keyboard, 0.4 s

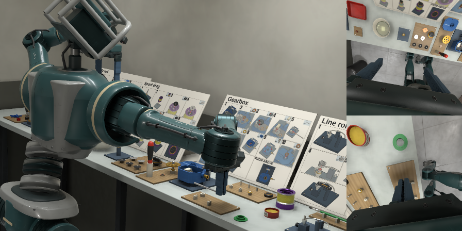R 174 559 1599, 0 100 0, -75 0 -66, 4. L -232 285 2043, 0 100 0, 65 0 -76, 110. Base. Camera 1416, 1 20 98, 100 -5 0

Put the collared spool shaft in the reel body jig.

R> d40 r5 w55 x4
